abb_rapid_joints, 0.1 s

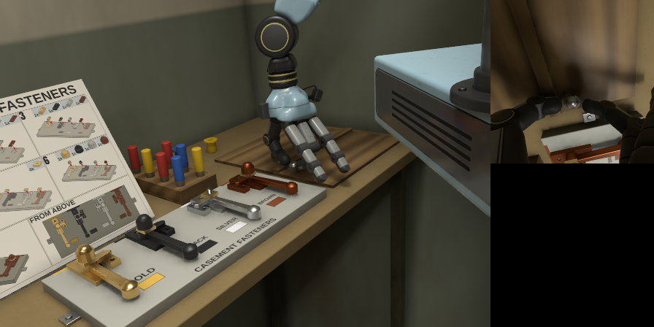R joints 3 58 40 110 -59 41 -135, 581 285 21, -6 -3 -100, -86 -50 7, 30, tips 0 -28 158, 30 125 157, 0 26 160, -30 124 157. Torso joints 623. Base. Camera -372 403 401, 94 -1 -35, -6 -99 -11
MoveAbsJ [2.6,58.0,40.3,110.0,-58.9,40.6,-134.7], vmax, fine, tool0;
g_MoveTo 30.2;
Set_thumb [0.0,-27.8,157.7];
Set_index [30.3,124.6,156.8];
Set_middle [0.0,25.7,160.1];
Set_ring [-30.3,124.4,157.3];
Set_torso [622.7];
Set_base [0.0,0.0,0.0];

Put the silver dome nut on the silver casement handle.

MoveAbsJ [2.5,58.1,40.3,109.9,-58.8,40.7,-134.8], vmax, fine, tool0;
g_MoveTo 22.1;
Set_thumb [0.0,-22.8,157.7];
Set_index [30.3,124.3,157.2];
Set_middle [0.0,20.7,160.1];
Set_ring [-30.3,124.1,157.4];
Set_base [-0.1,0.1,0.0];
